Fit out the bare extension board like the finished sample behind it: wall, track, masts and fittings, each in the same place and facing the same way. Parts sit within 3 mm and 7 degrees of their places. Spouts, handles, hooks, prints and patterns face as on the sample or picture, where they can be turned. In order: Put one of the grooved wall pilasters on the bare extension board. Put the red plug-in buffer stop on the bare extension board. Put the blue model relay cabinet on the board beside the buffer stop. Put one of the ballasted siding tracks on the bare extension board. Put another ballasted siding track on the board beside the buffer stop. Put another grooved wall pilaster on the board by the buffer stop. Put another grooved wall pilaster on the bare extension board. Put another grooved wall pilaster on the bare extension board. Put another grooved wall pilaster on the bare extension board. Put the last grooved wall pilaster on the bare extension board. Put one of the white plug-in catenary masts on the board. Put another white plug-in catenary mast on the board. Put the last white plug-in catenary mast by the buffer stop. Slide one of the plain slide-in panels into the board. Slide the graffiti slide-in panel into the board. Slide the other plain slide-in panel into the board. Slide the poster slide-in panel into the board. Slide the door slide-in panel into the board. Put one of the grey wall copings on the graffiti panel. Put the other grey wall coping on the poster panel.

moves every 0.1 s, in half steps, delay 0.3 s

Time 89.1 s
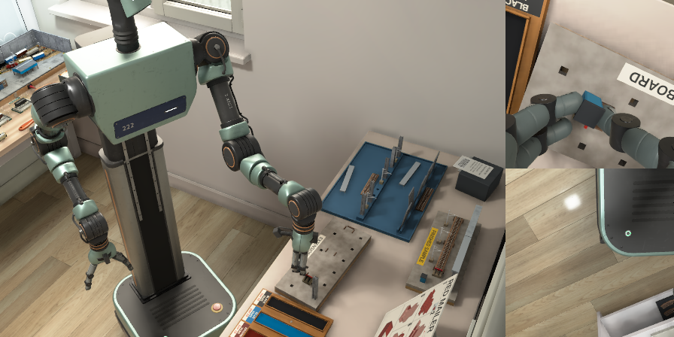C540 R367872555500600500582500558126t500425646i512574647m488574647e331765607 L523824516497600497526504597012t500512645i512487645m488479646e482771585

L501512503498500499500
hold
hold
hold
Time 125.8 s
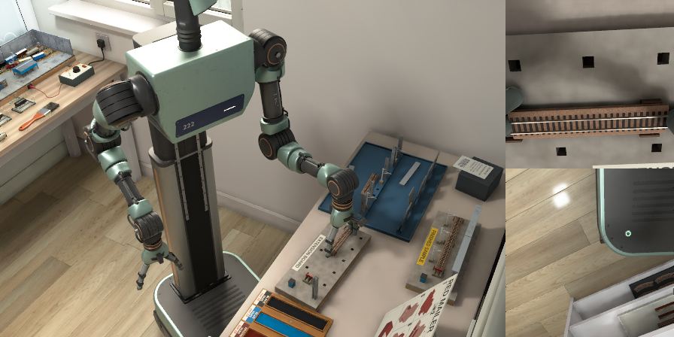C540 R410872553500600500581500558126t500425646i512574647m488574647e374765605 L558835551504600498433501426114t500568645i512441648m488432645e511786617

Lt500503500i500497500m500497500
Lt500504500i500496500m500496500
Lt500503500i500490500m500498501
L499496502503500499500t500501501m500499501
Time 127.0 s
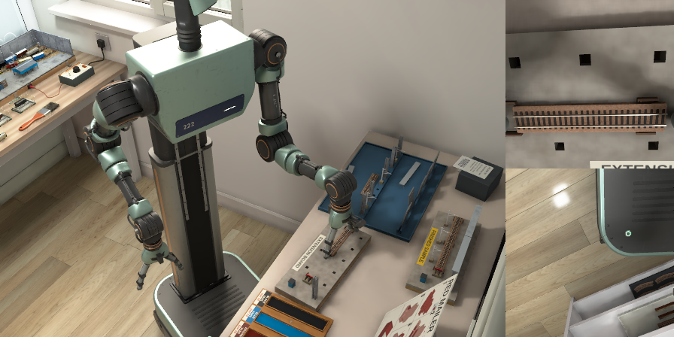C540 R410872553500600500581500558126t500425646i512574647m488574647e374765605 L557834551506600502433506426126t500572645i512429647m488428647e509786614

L503498504
L505496507
L506496510
L508498511
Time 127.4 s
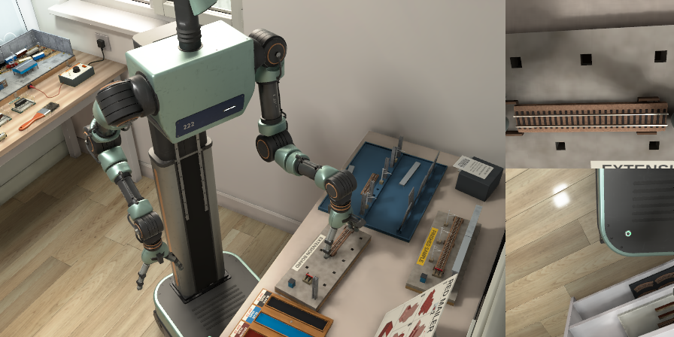C540 R410872553500600500581500558126t500425646i512574647m488574647e374765605 L557834551506600502433506426126t500572645i512429647m488428647e509786614

L508498511
L506498510
L506500510
L506500510
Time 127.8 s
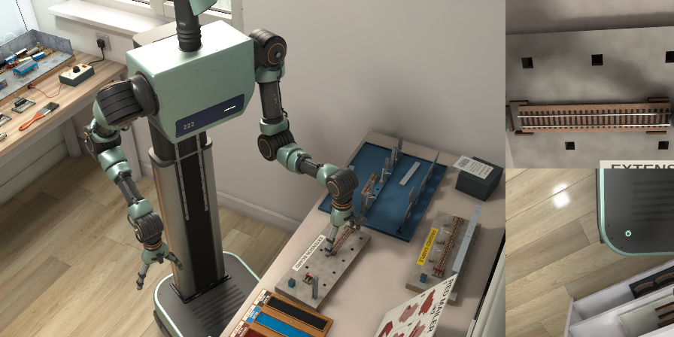C540 R410872553500600500581500558126t500425646i512574647m488574647e374765605 L559833553506600502433506426126t500572645i512429647m488428647e510786616

L504498506
hold
L498492499
L496484498t500499501
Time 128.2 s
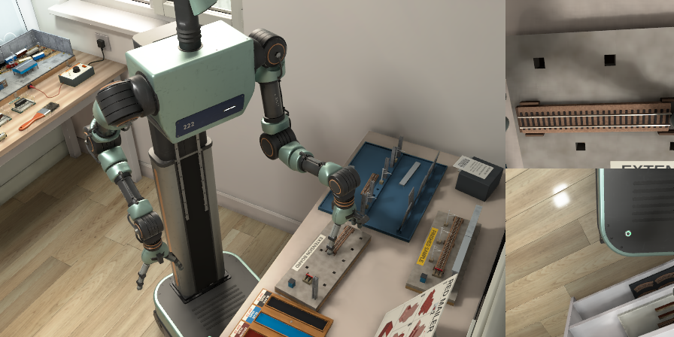C540 R410872553500600500581500558126t500425646i512574647m488574647e374765605 L560834555506600502433506426126t500573645i512429647m488428647e512786618

L496472498
L498462499
L498464499
L500474500
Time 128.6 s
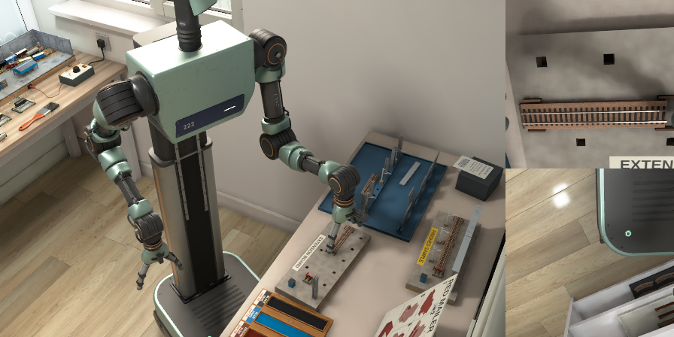C540 R410872553500600500581500558126t500425646i512574647m488574647e374765605 L560831555506600502433506426126t500572645i512429647m488428647e512786617

L499486502
L499494502
hold
L500498500
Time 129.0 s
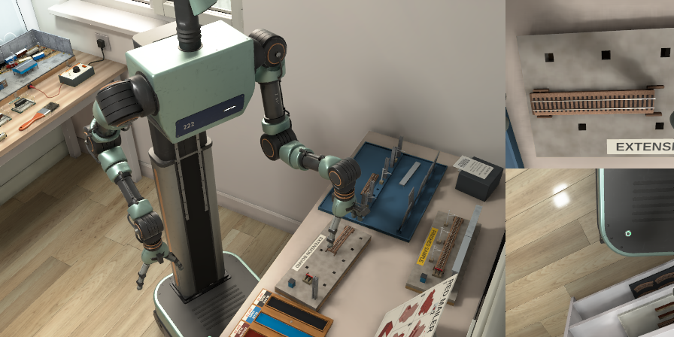C540 R410872553500600500581500558126t500425646i512574647m488574647e374765605 L560825554506600502433506426126t500572646i512429647m488428647e512786616

Lt500497500i500503500m500503500
L500492500t500489500i500511500m500511500
L499484502
L499480502t500491499i500510499m500510499
L500482500t500494499i500510499m500510499
Lt500495500i500511500m500511500
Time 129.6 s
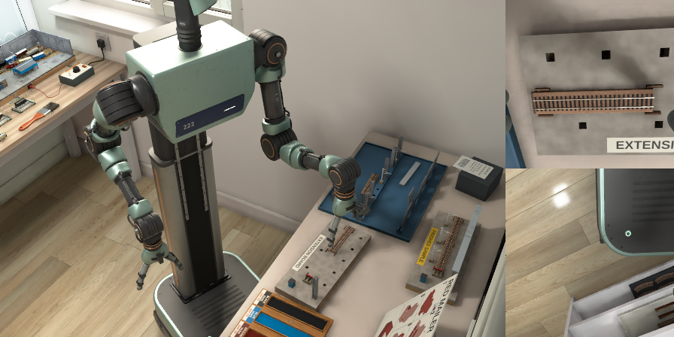C540 R410872553500600500581500558126t500425646i512574647m488574647e374765605 L560824554506600502433506426118t500568646i512433647m488433647e513786616

L499496502t500495500i500512500m500512500
Lt500494500i500512500m500512500
Lt500492500i500512500m500511500
Lt500491500i500512500m500512500
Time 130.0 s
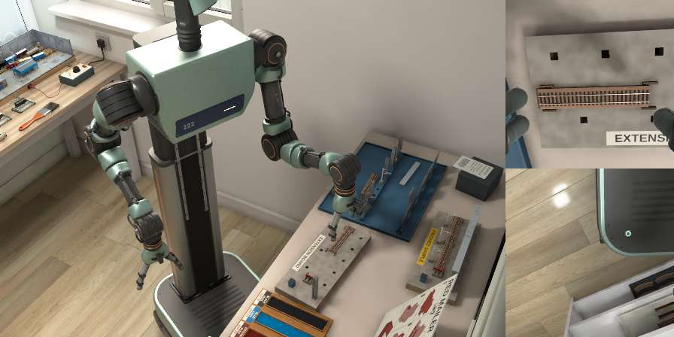C540 R410872553500600500581500558126t500425646i512574647m488574647e374765605 L560821554506600502433506426094t500558646i512447647m488446647e513786615

Lt500491500i500512500m500512500
Lt500491500i500512500m500512500
Lt500491500i500512500m500512500
Lt500490500i500512500m500512500
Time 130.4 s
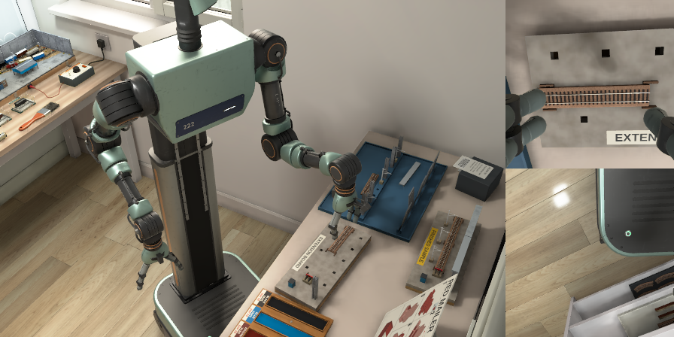C540 R410872553500600500581500558126t500425646i512574647m488574647e374765605 L560821554506600502433506426072t500549646i512461647m488460647e513786615

Lt500488500i500511500m500511500
Lt500488500i500505500m500506500 B493501500
Lt500488500i500504500m500505500 B480503500
Lt500491500i500501500m500501500 B464506499
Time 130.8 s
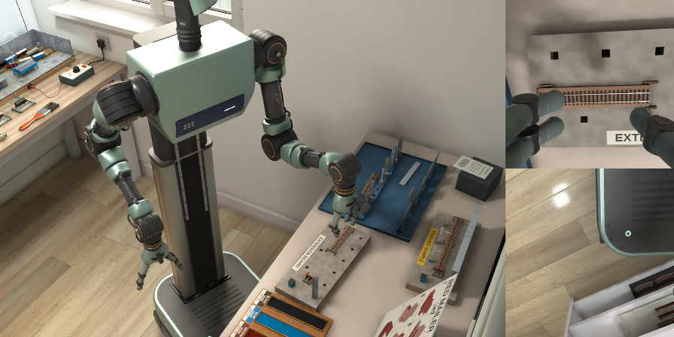C540 R410872553500600500581500558126t500425646i512574647m488574647e374765605 L560821554506600502433506426047t500538646i512475647m488474647e513786615

Lt500497499i500505499m500504499 B453509499
Lt500498500i500501500m500501500 B447510499
Lt500497499i500501499m500502499 B447509500
Lt500494499i500503499m500503499 B453508500
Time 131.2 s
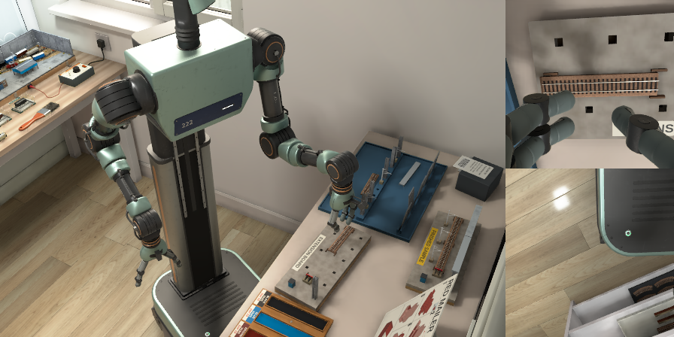C540 R407872559499600501581500558126t500425646i512574647m488574647e371765612 L557822560506600503433506426026t500524646i512481647m488481647e510786622

Lt500499500i500499500m500499500 B466506499
Lt500498500i500502500m500502500 B482504499
Li500498501m500498501
hold
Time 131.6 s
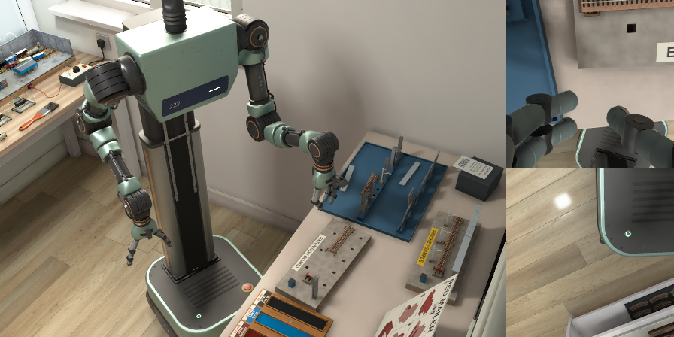C540 R397872582500600499581500558126t500425646i512574647m488574647e361765632 L547821583506600502433505426020t500521645i512483646m488483646e500786643

hold
hold
hold
hold
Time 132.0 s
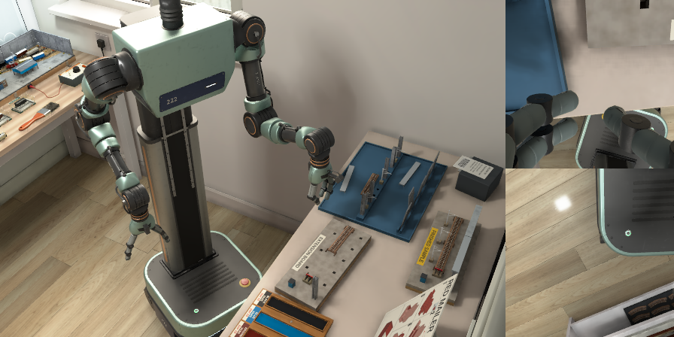C540 R395872585500600500582500558126t500425646i512574647m488574647e360765637 L545821586506600502433506426019t500519645i512483647m488483647e499786647

hold
hold
hold
L504498504500514500500
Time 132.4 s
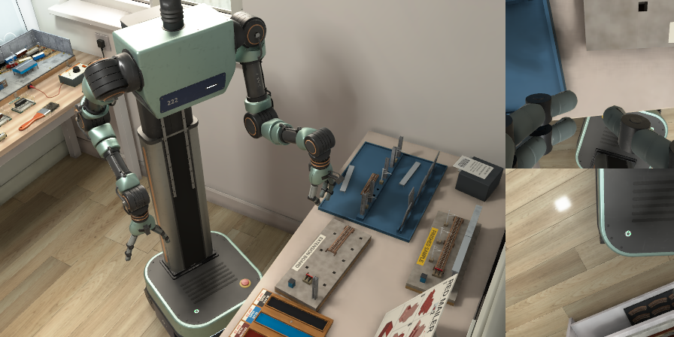C540 R395872585500600500582500558126t500425646i512574647m488574647e360765637 L545821586506600502433506426020t500519645i512482647m488482647e499786647

L510498512502530501500
L514498516502540501500
L519498516504550502500
L521498517504558502500
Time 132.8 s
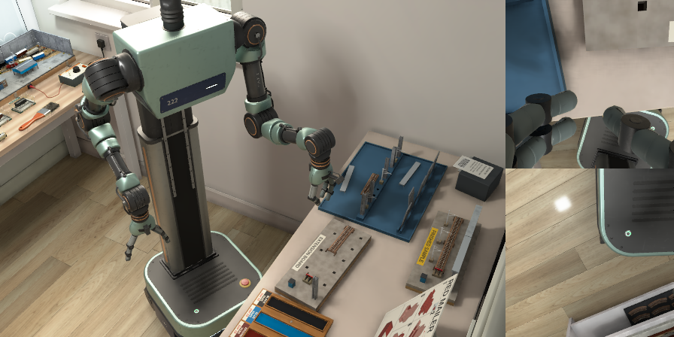C540 R395872585500600500582500558126t500425646i512574647m488574647e359765637 L546821586506600502428506431020t500519645i512482647m488482647e500786648

L522498520503564504500
L522498522503566504500
L525496521504568502500
L523496521502568501500
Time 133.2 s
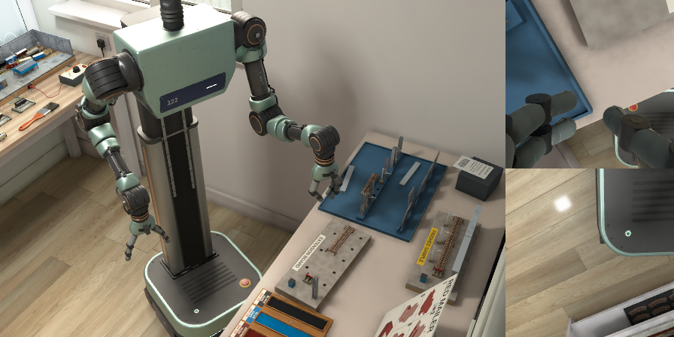C540 R395872585500600500582500558126t500425646i512574647m488574647e359765637 L550821589506600502409506459020t500519645i512482647m488482647e504786651

L523498521502568501500
L523498521504570502500
L523498521503570504500
L523496521503570504500
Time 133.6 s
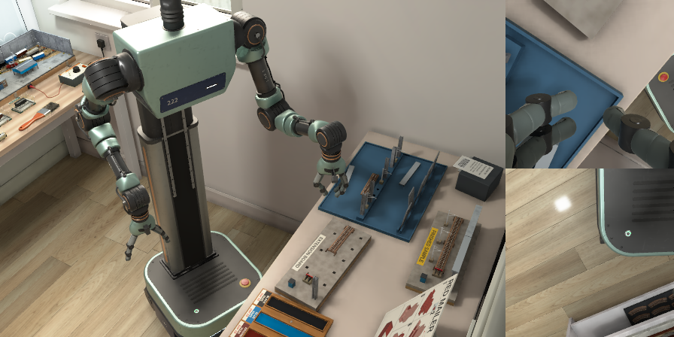C540 R395872585500600500582500558126t500425646i512574647m488574647e359765637 L555821594505600501401505514020t500519645i512482647m488482647e513784658

L524496523502570501500
L525498521502568501500
L523498521504568502500
L523496521504570502500
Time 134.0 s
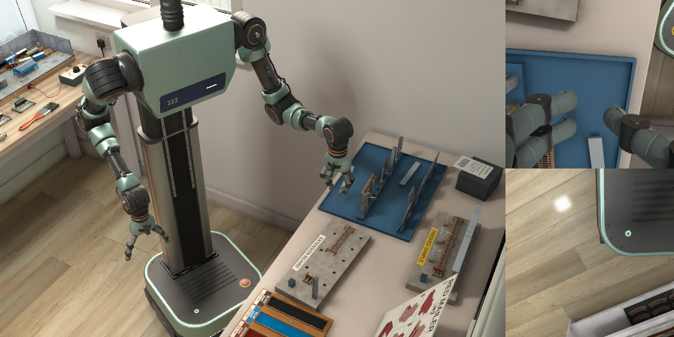C540 R395872585500600500582500558126t500425646i512574647m488574647e359765637 L560820598504600502417502556020t500519645i512482647m488482647e518782662

L523496521501570503500
L522498522501568503500
L522498522502570501500
L523498521502568501500
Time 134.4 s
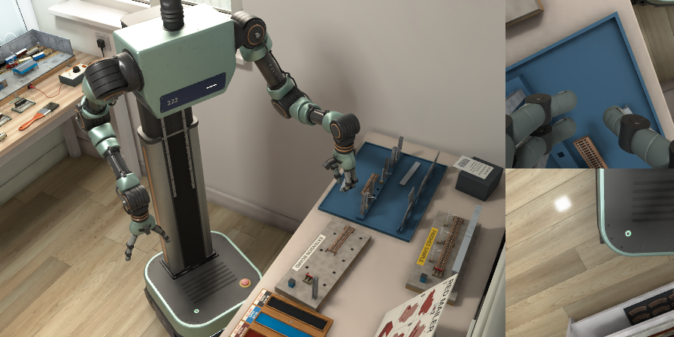C540 R395872585500600500582500558126t500425646i512574647m488574647e359765637 L565820602503600502455500589020t500519645i512482647m488482647e524779668

L523496521502568501500
L523496521502570501500
L523496521502570501500
L523498521501570503500
